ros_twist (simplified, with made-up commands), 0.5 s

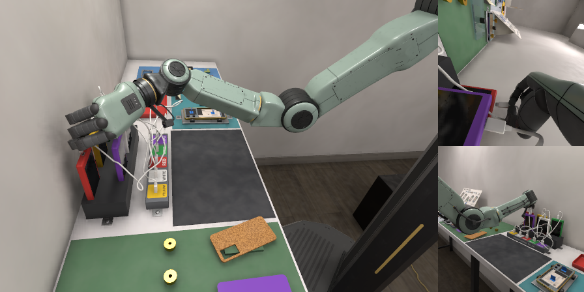R 578 671 200, 59 71 -39, -67 70 26, 0, tips 22 49 128, 27 61 130, 8 54 76, -14 52 68. Base. Camera 107 832 532, 44 -66 -61, -79 -61 9

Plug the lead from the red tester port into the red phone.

twist: {linear: {x: 0.000, y: 0.001, z: -0.007}, angular: {x: 0.00, y: 0.00, z: 0.00}}
gripper: {position: 0.000}
thumb: {thumb_x: 0.000, thumb_y: 0.000, thumb_z: 0.000}
index: {index_x: 0.000, index_y: 0.000, index_z: 0.000}
middle: {middle_x: 0.000, middle_y: 0.000, middle_z: 0.000}
ring: {ring_x: 0.000, ring_y: 0.000, ring_z: 0.000}
cmd_vel: {linear: {x: 0.000, y: 0.000}, angular: {z: 0.000}}
